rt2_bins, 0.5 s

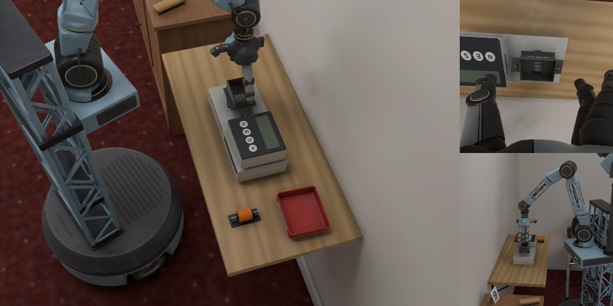R 473 -261 1020, 1 0 -100, 35 94 0, 152, tips 0 -93 176, 30 125 157, 0 90 178, -30 125 157. Camera -233 -1074 2230, 35 42 -84, 80 -60 3

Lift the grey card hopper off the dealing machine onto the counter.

0 130 129 104 128 128 128 13 128 135 128 128 128 128 128 121 128 128 128 128
